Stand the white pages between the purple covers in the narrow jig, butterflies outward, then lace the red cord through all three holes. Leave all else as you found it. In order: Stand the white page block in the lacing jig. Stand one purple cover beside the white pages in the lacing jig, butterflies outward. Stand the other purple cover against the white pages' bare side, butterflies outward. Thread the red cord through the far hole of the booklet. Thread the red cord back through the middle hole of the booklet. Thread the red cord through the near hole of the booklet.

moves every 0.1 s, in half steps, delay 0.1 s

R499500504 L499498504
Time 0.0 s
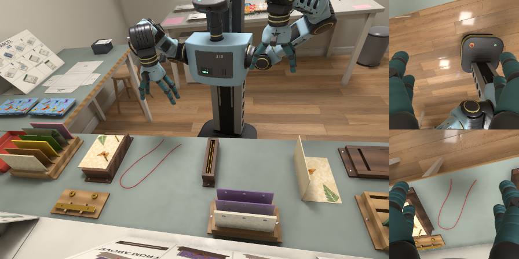C543 R453614417500600500593500463111t519434631i519566631m481566631r481434631e442581490 L555597421500600500407500537112t519566631i519434631m481434631r481566631e606579466

R499496504 L499496504
R499486504e500490498 L499486504e498488498
R500474502e500476498 L500472502e498472498
R500458502e500458498 L498458502e498456498
R499446504e503450496 L498444502e496446499
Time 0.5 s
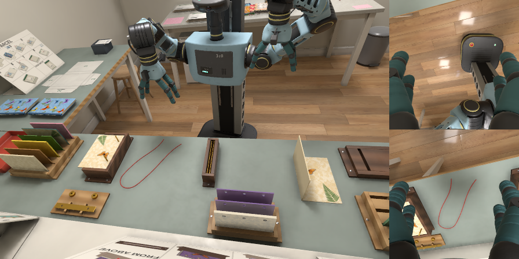C543 R453612417500600500593500463111t519434631i519566631m481566631r481434631e443580490 L555596421500600500407500537112t519566631i519434631m481434631r481566631e606578465

R499432504e508450493 L497432504e492440498
R497434504e507450495 L499434504e494440499
R498438502e505450495 L499438504e496444499
R499444504e503448496 L500444502e498444498
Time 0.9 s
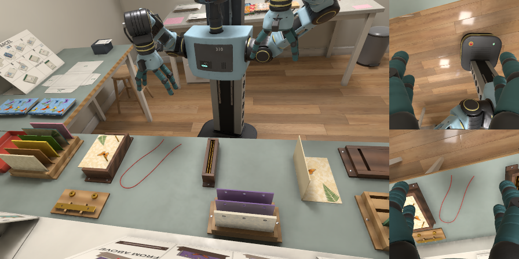C543 R453603417500600500593500463111t519434631i519566631m481566631r481434631e443571490 L555586421500600500407500537112t519566631i519434631m481434631r481566631e605568465

R499444504e500448498 L500444502e498444498
R499444504e500448498 L500444502e498444498
R499444504e500448498 L499442504e498444500
R499444504e503448496 L499442504e498444500
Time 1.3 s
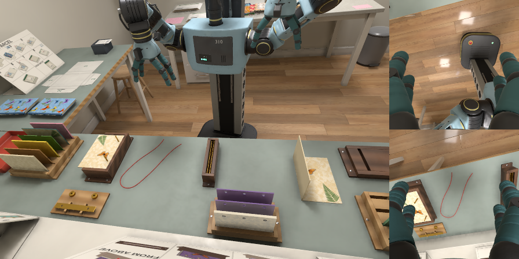C543 R453593417500600500593500463111t519434631i519566631m481566631r481434631e443562490 L555577421500600500407500537112t519566631i519434631m481434631r481566631e605559466

R499444504e503448496 L497444504e498446498
R500446502e500448498 L497446504e498446498
R500444502e501448496 L497444504e498444498
R497444504e500446498 L499442504e498444498
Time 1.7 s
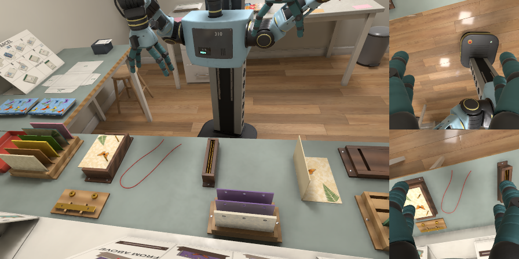C543 R453585417500600500593500463111t519434631i519566631m481566631r481434631e444554490 L555569421500600500407500537112t519566631i519434631m481434631r481566631e605550465

R497444504e500446498 L499444504e498444500
R499448504e498446500 L500448502e500446498
R499456504e494444501 L500456502e504448499
R499470504e494458501 L500468502e504462499
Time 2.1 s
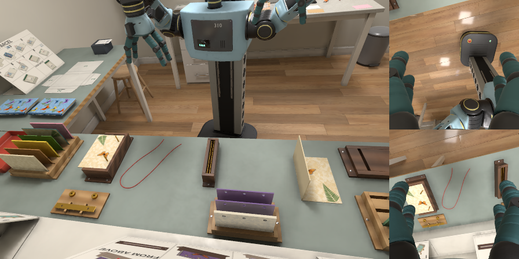C543 R453575417500600500593500463111t519434631i519566631m481566631r481434631e443544490 L555559421500600500407500537112t519566631i519434631m481434631r481566631e605541466

hold
hold
hold
hold
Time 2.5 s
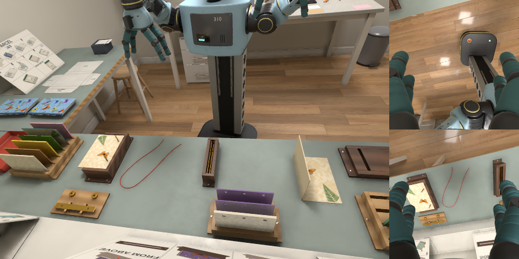C543 R453572417500600500593500463111t519434631i519566631m481566631r481434631e442539490 L556555421500600500407500537112t519566631i519434631m481434631r481566631e606537466

B501500501
B506501503
B515503506
B525504510
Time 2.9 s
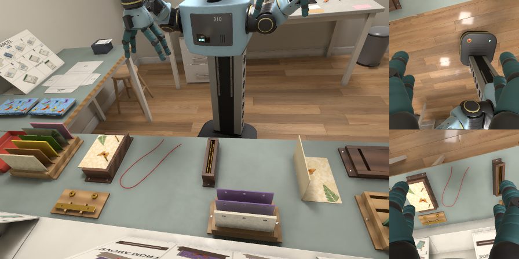C543 R454571416500600500593500463111t519434631i519566631m481566631r481434631e442539489 L556555421500600500407500537112t519566631i519434631m481434631r481566631e606537465

B533505514
L497502495 B540507517
B546509520
B550509522
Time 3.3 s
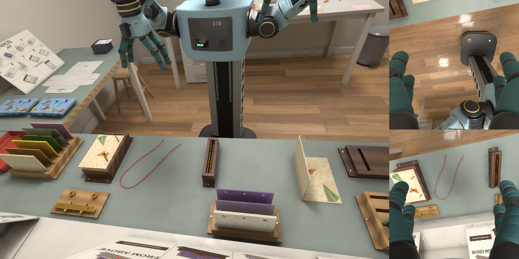C543 R455572398500600500595500467111t519434631i519566631m481566631r481434631e442539473 L557555407500600500405500533112t519566631i519434631m481434631r481566631e606536455

B553510523
B555510524
B556510524
B554510524
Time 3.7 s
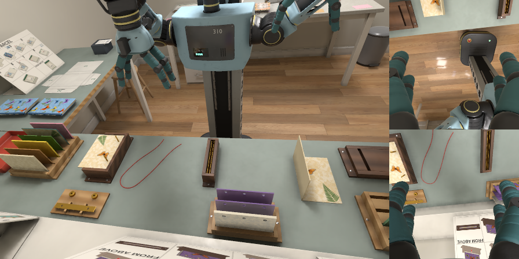C543 R461572371500600500597500474111t519434631i519566631m481566631r481434631e442539446 L562555387500600500403500526112t519566631i519434631m481434631r481566631e607537439

B551509522
B547508520
B541507518
B534506515
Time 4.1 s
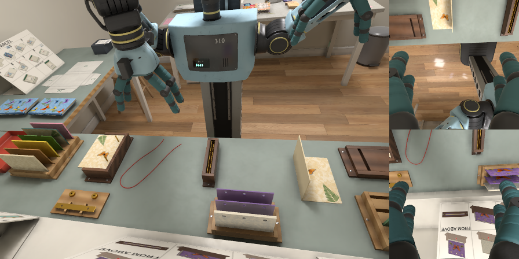C543 R467572346500600500598500480111t519434631i519566631m481566631r481434631e443539419 L567555369500600500402500520112t519566631i519434631m481434631r481566631e609537424

B526505512
B518503508
B509502504
hold
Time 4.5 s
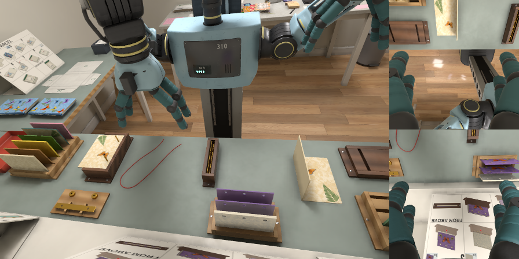C543 R471572335500600500599501483111t519434631i519566631m481566631r481434631e445538405 L570555360500600500401500517112t519566631i519434631m481434631r481566631e610537415

hold
hold
hold
hold
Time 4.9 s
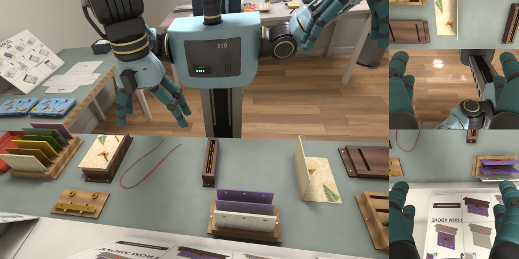C543 R471571336500600500599500483111t519434631i519566631m481566631r481434631e445539404 L570555361500600500401500517112t519566631i519434631m481434631r481566631e610537415

hold
hold
hold
R476500507 L488514491500490500500t500492500i500508500m500508500r500492500e497504485
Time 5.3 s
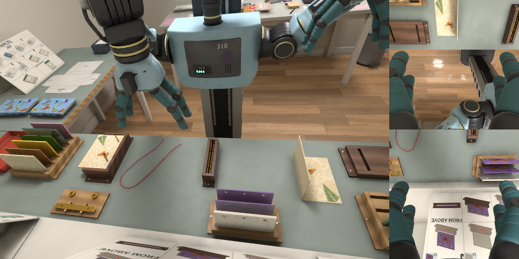C543 R471572335500600500599500483111t519434631i519566631m481566631r481434631e445539404 L570555361500600500401500517112t519566631i519434631m481434631r481566631e610537415

R453500510e456500505 L475532472500476500500t500488500i500512500m500512500r500488500e494508470
R419500514e427504509 L457556452500460500500t500489500i500512500m500512500r500488500e488516448
R396500517 L442572437500448500500t500489500i500511500m500511500r500489500e483522433
R383500520 L433582429498440500500t500489500i500511500m500511500r500489500e477528426
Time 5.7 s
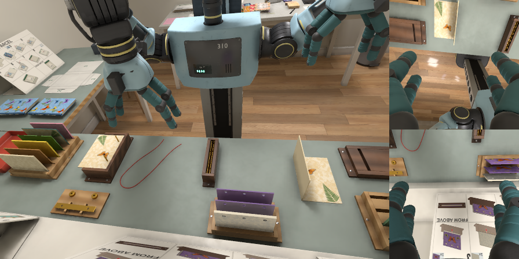C543 R464572336500600500599500483111t519434631i519566631m481566631r481434631e439538405 L566561356500600501400500502092t519554631i519445631m481446631r481555631e609538411

R383498522 L432588424498436500500t500489500i500511500m500511500r500489500e468522428
R402498520 L433592422498434502500t500489500i500511500m500511500r500489500e456512436
R425498517 L433592422498432502500t500489500i500511500m500511500r500489500
R453500510 L431594420498432502500t500489500i500511500m500511500r500489500
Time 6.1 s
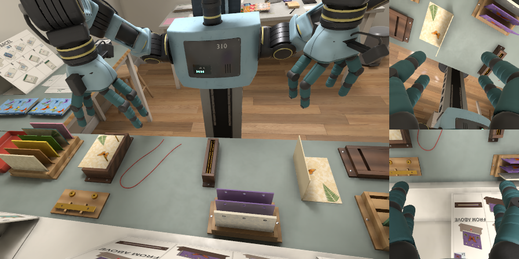C543 R446572339500600500599500483111t519434631i519566631m481566631r481434631e426538410 L555575343500600501406501467066t519540631i519458631m481458631r481542631e605541400

R476500507 L431594420498432502500t500488500i500511500m500511500r500489500
L431594418498432502500t500488500i500512500m500512500r500488500e431524430
L433594418498432502500t500487500i500512500m500512500r500488500e427532429
L433592420498432500500t500489500i500513500m500513500r500487500e423540431
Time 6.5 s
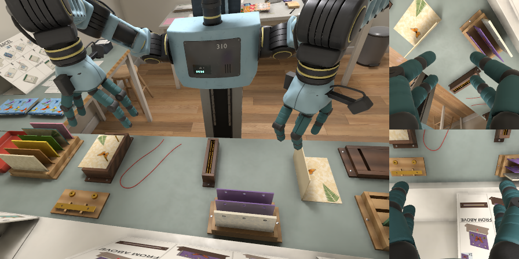C543 R441572340500600500599500483111t519434631i519566631m481566631r481434631e423539411 L544590329500600501425501434039t519526632i519471632m481471632r481529632e594542390

L431592420496432499500t500494500i500508500m500508500r500492500e418552432
L431592420496432499500t500496499i500506499m500506499r500494499
L431594422496434501500t500496499i500505499m500505499r500495499
L439598430498440502500t500492497i500511496m500511496r500489496
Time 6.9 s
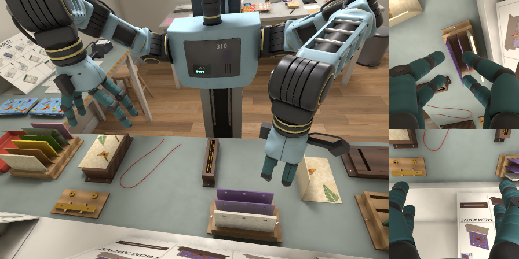C543 R441572340500600500599500483111t519434631i519566631m481566631r481434631e423538411 L533606316501600501455501411020t519517631i519481631m481481631r481519631e581550378

L449600440498450502500t500498500i500504499m500504499r500496499
L467592460498466502500t500503501i500499501m500499501r500500501
L482576480496480499500
L493546492
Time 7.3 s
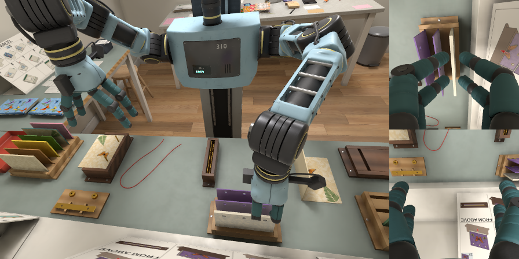C543 R441572340500600500599500483111t519434631i519566631m481566631r481434631e423538411 L525621307500600501480501402014t519515631i519485630m481485630r481515630e567560371

L498522500t500501500
Lr500501500
hold
hold
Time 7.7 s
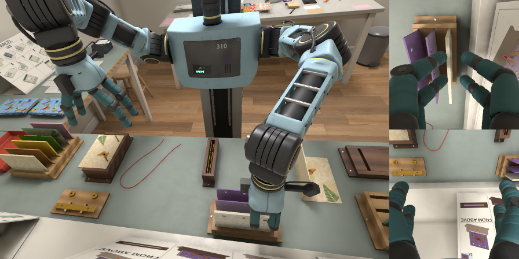C543 R441572340500600500599500483111t519434631i519566631m481566631r481434631e423538411 L524626306501600500482500402017t519517631i519483631m481483631r481516631e566563370

L502498502
hold
R501498504 L503496505
hold
R501498504
R501498504
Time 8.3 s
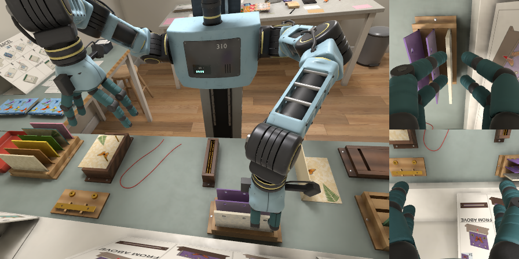C543 R441572340500600500599500483111t519434631i519566631m481566631r481434631e423538411 L525626306501600500482500402017t519517631i519483631m481483631r481517631e566563371

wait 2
L512516511502498502500
L521532515e529516496
L522544513e529522496
L514544509500498500500
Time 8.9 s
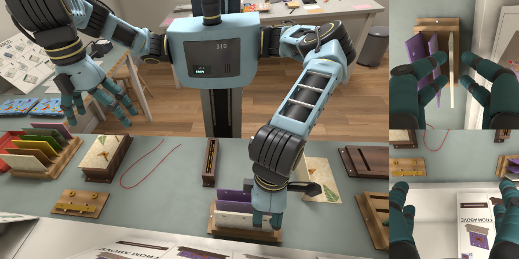C543 R441572340500600500599500483111t519434631i519566631m481566631r481434631e422538412 L526629307500600500483500401017t519517631i519483631m481483631r481517631e569563370

L507532506
hold
hold
hold
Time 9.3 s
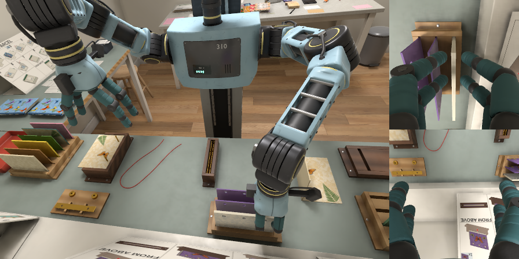C543 R441572340500600500599500483111t519434631i519566631m481566631r481434631e423538412 L528634308500600500483500401017t519517631i519483631m481483631r481517631e571566370

hold
Lt500495500i500505500m500506500r500495500
hold
Lt500495500i500506500r500495500
Lt500495500i500506500m500506500r500495500
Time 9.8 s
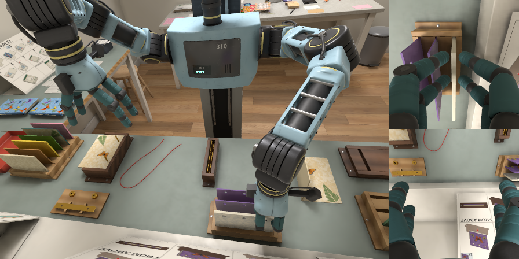C543 R441572340500600500599500483111t519434631i519566631m481566631r481434631e423538412 L528634308500600500483500401009t519513631i519487631m481488631r481513631e571566370

Lt500495500i500506500m500506500r500495500
Lt500495500i500506500m500506500r500495500
Lt500495497i500509496m500509496r500491496
Lt500483491i500526484m500526484r500474485
L502500502t500474482i500539469m500538469r500462470
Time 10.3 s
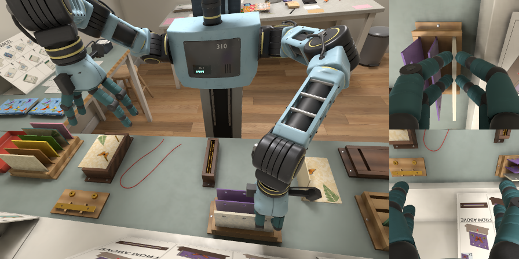C543 R441572340500600500599500483111t519434631i519566631m481566631r481434631e423538412 L528634308500600500483500401001t519509631i519491632m481492632r481509631e571566370

Lt500471480i500541464m500541464r500459465
L502488502t500472481i500540465m500540465r500460466
L502472502
L502440502
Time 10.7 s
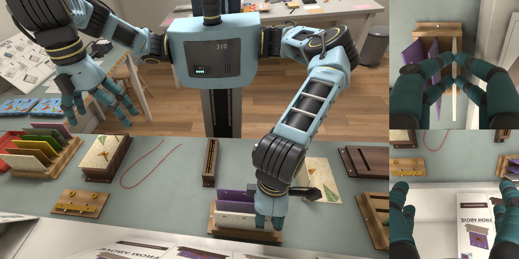C543 R441572340500600500599500483111t519434631i519566631m481566631r481434631e423538412 L528633308500600500483500401000t519508630i519493631m481493631r481508631e571566370

L502404502
L501374504
L499358504
L501370504
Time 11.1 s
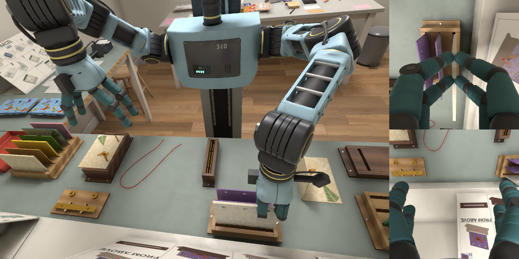C543 R441572340500600500599500483111t519434631i519566631m481566631r481434631e422538412 L528618308500600500484500401000t519508630i519493631m481493631r481508631e571561371

L499396504
L496432511500506500500
L486464526500518500500
L471484551500540500500
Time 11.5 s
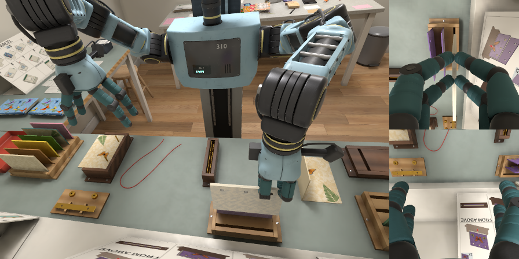C543 R441572340500600500599500483111t519434631i519566631m481566631r481434631e423538412 L527602308500600500482500402000t519508630i519493631m481493631r481508631e568555373

L454494584500566500500
L438498610500588500500
L426498627500602502500e529472518
L422498635500608500500
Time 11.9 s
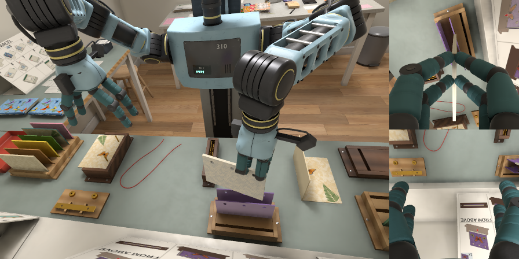C543 R441572340500600500599500483111t519434631i519566631m481566631r481434631e423538412 L520601321500600500448500415000t519508630i519493631m481493631r481508631e573551376

L420500636502610500500
L420512636502610500500
L421532634502610500500
L424562627502604500500
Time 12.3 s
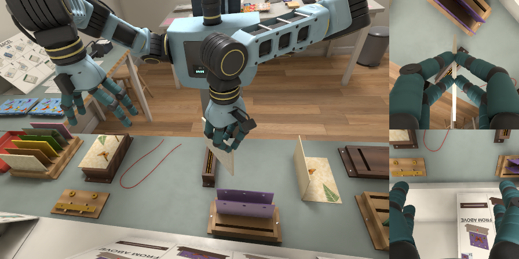C543 R441572340500600500599500483111t519434631i519566631m481566631r481434631e423538411 L507602343500600499408500460000t519508630i519493631m481493631r481508631e575548378

L433594615502594502500e471524482
L448602591504574503500
L467592558502546502500
L483564531502524502500
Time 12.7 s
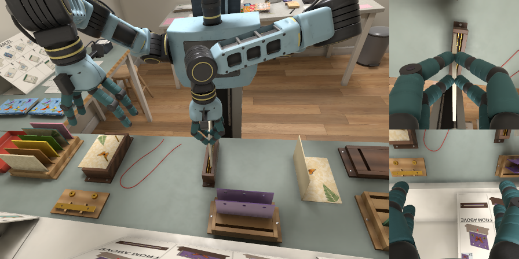C543 R441572340500600500599500483111t519434631i519566631m481566631r481434631e423538411 L496616360500600499400500509000t519508630i519493631m481493631r481508631e571550376

hold
hold
L501504504
hold
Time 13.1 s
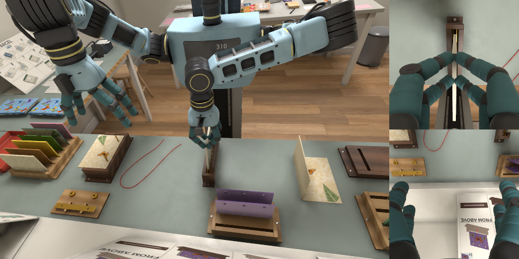C543 R441572340500600500599500483111t519434631i519566631m481566631r481434631e423538411 L495622362499600499401500516000t519508630i519493631m481493631r481508631e570553375

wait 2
L502498502t500473482
L501500496502500498500
L497506485505500497500
L496510481507502495500
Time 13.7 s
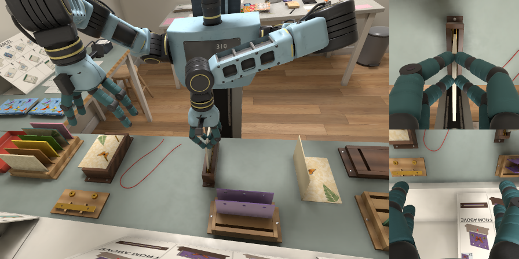C543 R441572340500600500599500483111t519434631i519566631m481566631r481434631e423538411 L495622362499600500401499516000t519508630i519493631m481493631r481508631e570553375

L497510485507502495500
L500508492
L500508498
L500506500
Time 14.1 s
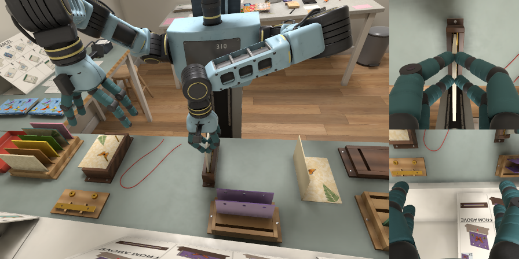C543 R441572340500600500599500483111t519434631i519566631m481566631r481434631e423538411 L494624359502600504401501517000t519508630i519493631m481493631r481508631e567555373

L500506498
L500504498
L502506498
L502508500
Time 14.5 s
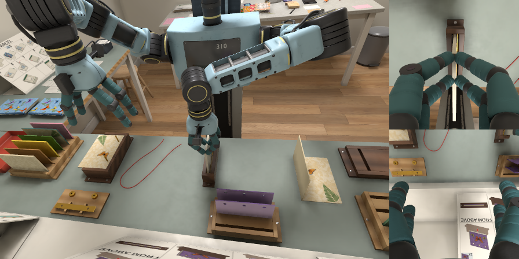C543 R441572340500600500599500483111t519434631i519566631m481566631r481434631e423538411 L494625359502600504401501517000t519508630i519493631m481493631r481508631e567556373

L502510502
L501510504
hold
hold
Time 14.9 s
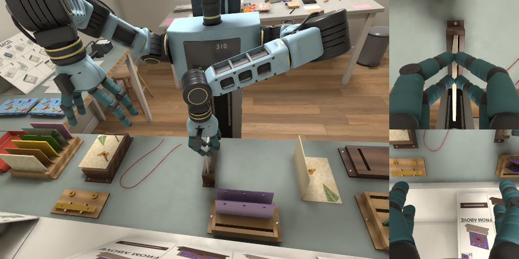C543 R441572340500600500599500483111t519434631i519566631m481566631r481434631e423538411 L494627359502600504401502517000t519508630i519493631m481493631r481508631e567557373

hold
hold
L503514505498500502500
L503528507496500501500
L503540507
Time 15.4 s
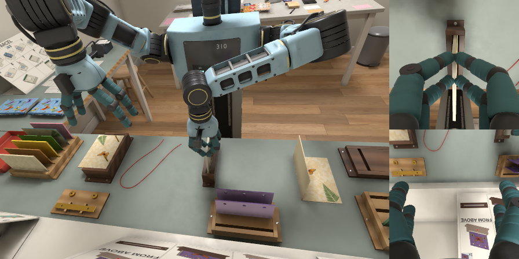C543 R441572340500600500599500483111t519434631i519566631m481566631r481434631e423538411 L494627359502600503401501517000t519508630i519493631m481493631r481508631e567557373

L503540507
L501530504t500474483r500460466
hold
hold
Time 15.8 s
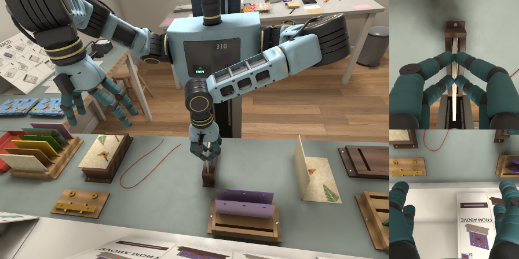C543 R441572340500600500599500483111t519434631i519566631m481566631r481434631e423538411 L494634360502600502401501517000t519508630i519493631m481493631r481508631e566559372

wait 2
R502500502
L502500502500500500500t500486493i500524486m500524486r500476486
Lt501500500i500500501m500500501r500501500
Lt500502500i500498500m500498500r500502500
